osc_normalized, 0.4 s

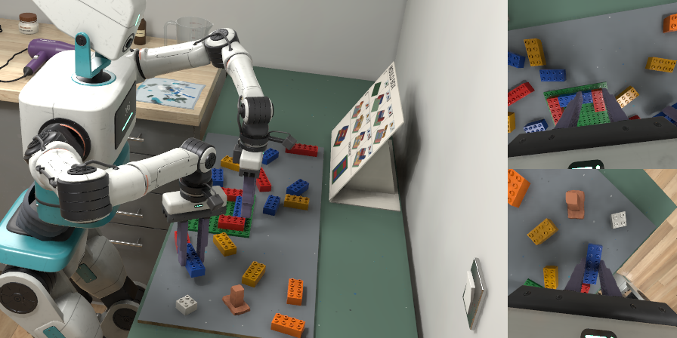R 352 -246 54, 0 0 -100, -88 -47 0, 30. L 455 -40 73, 0 0 -100, -2 -100 0, 48. Base. Camera 517 -1508 1024, -3 87 -50, 99 9 9

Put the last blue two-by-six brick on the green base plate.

[-0.027, 0.517, 0.103, 0.003, -0.006, -0.255, 0.68, 0.414, 0.436, 0.015, 0.001, -0.007, -0.050, 0.25, 0.000, 0.000, 0.000]
